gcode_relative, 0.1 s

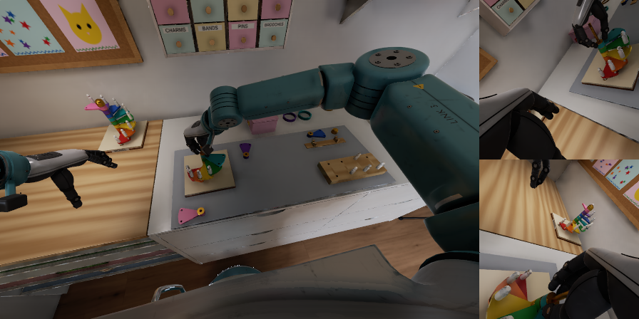R 497 32 135, 3 -3 -100, 67 74 0, 19, tips 15 29 124, 24 62 125, 6 65 126. L 416 304 171, 0 0 -100, -91 42 0, 96, tips 15 12 123, 21 -106 124, 4 -106 125. Base. Head -12 52. Camera 131 -16 537, 60 -13 -79, -21 -98 0

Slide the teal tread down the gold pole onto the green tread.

T1 G91 G1 X0.4 Y-0.1 Z15.7 A0.0 B0.0 C0.0 S28.5
T1 M100 (thumb) -0.1 -4.7 -0.1
T1 M100 (index) 0.0 5.6 -0.1
T1 M100 (middle) 0.0 3.3 0.0
